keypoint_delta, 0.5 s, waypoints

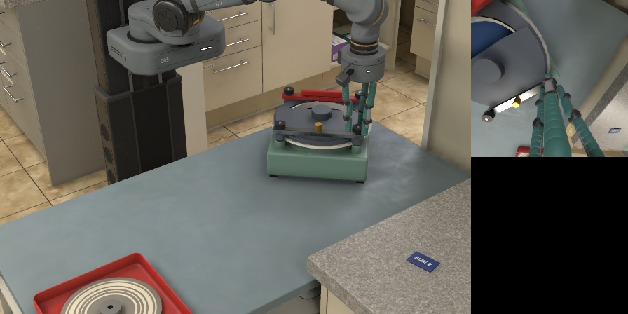R 270 844 1480, -1 100 0, 100 1 7, 31. Base. Camera 993, -2 53 85, 100 3 0

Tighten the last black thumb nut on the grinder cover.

R500500501509500498490500499
